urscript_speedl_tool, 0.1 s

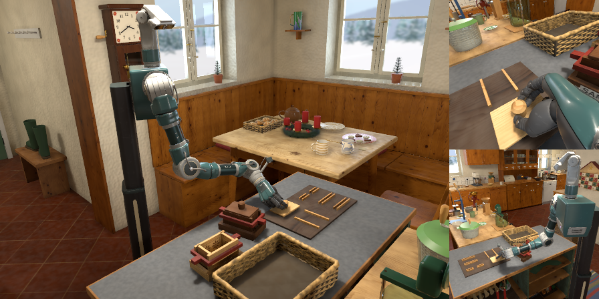R 233 782 1374, 71 71 -4, -6 0 -100, 23, tips 15 27 124, 24 65 125, 6 63 125, -10 40 63, -21 39 57. Base. Camera 1632, -1 35 94, 100 4 0

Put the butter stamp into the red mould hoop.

speedl(in_tool([0.000, 0.000, 0.000, 0.00, 0.00, 0.00]), a=5)
rq_move(234)
set_thumb([-0.002, -0.032, 0.012])
set_index([0.001, 0.014, 0.001])
set_middle([0.001, 0.013, 0.005])
set_ring([0.000, 0.000, -0.018])
set_little([-0.005, -0.005, -0.011])
set_base([0.000, 0.000, 0.00])
